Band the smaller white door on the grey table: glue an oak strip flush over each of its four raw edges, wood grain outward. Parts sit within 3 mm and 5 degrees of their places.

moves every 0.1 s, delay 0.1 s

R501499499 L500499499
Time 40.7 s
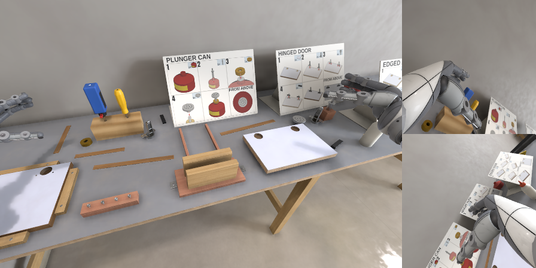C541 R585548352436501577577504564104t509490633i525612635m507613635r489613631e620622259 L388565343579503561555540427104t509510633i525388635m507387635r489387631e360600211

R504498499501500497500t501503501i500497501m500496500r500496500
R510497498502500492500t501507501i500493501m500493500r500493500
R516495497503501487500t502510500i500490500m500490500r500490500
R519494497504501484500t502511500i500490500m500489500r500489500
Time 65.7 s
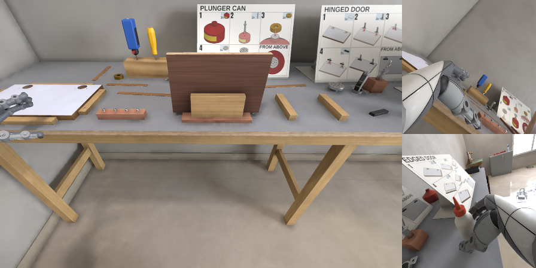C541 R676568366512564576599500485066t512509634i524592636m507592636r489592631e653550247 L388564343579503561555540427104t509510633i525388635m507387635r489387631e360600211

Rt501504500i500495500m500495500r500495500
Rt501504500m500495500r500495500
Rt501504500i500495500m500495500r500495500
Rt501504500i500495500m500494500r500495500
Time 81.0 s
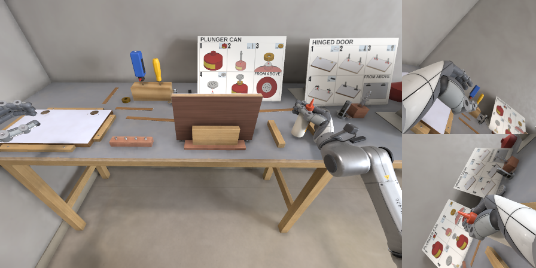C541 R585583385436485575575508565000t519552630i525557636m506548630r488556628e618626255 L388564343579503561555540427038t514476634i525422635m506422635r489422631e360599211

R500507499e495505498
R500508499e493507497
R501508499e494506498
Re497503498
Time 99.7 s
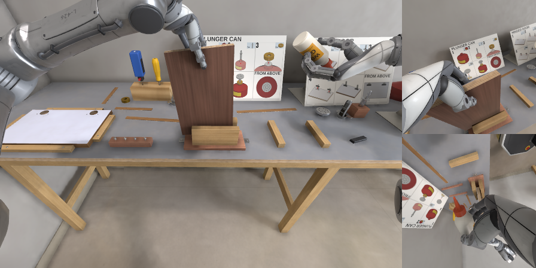C541 R577537379437480575447582477037t514524634i525577635m507578635r489572631e620588294 L502539373536593501496502400013t515468634i525439636m506439634r489440632e399533330

Rt501528492 L528495498501500514500t503470489
Rt501528492 L522498498501500512500t503470489r500507497
Rt501528492 L515498498501500509500t502470489
Rt501528492 L507497498t502470489
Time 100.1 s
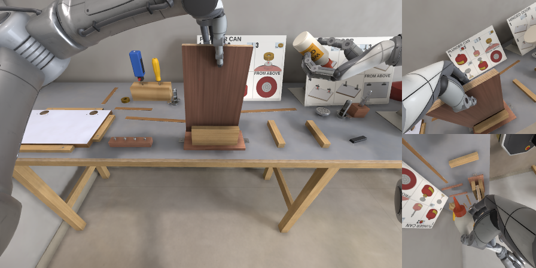C541 R577537379437480575447581477037t514524634i525577635m507578635r489572631e619588294 L511539373518598501496501400014t515468635i525439636m506439635r488440632e418523334

Rt501528492 L501497499500500501500t502470489
Rt501528492 Lt502470489
Rt501528492 Lt502470489m500505498
Rt501528492 L498500498t502470489
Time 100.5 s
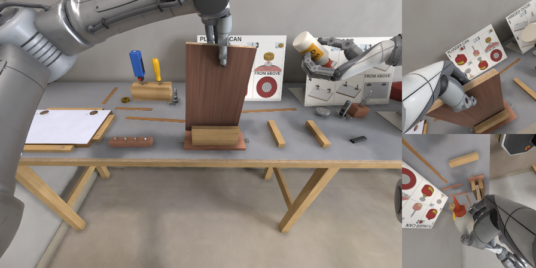C541 R577537379437480575447582477037t514524634i525577635m507578635r489572631e620588294 L513539373514599501496502400014t515468635i525439636m506439635r488440632e422522335

Rt501528492 L497510498500501497500t502470489
Rt501528492 L496521499500502494500t502470489e484519501
Rt501528492 L496523500500501495500t502470489
Rt501528492 L497516499t502470489
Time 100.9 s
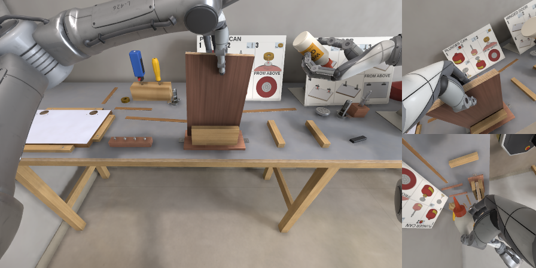C541 R577536379437480575447581477037t514524634i525577635m507578635r489572631e620588294 L513545373519598501494502400014t515468635i525439636m506439635r488440632e418526335

Rt501528492 L500507498t502470489
Rt501528492 L500500498t502470489
Rt501528492 Lt502470489
Rt501528492 Lt502470489
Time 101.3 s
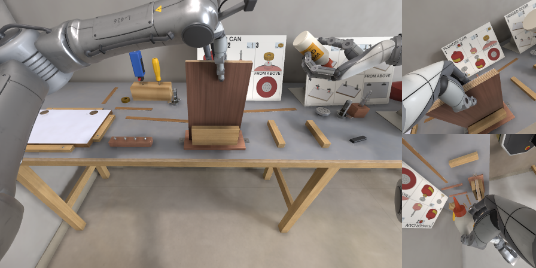C541 R577536379437480575447582477037t514524634i525577635m507578635r489572631e620588294 L513549373520598501494502400014t515468635i525439636m506439635r488440632e417529336

R497498499t501528492 L499500499t501477493i498513495m500504499r501505498
R487491499499501502500t501528492 L499501499t500492498i499504498m500501499r500502499
R475484499498502504500t501528492 Lt500501500i500499500m500499500r500499500
R464478499497503505500t501528492
R458474500497504507500t501528492e482493518 L499497499i500499500m500499500r500499500
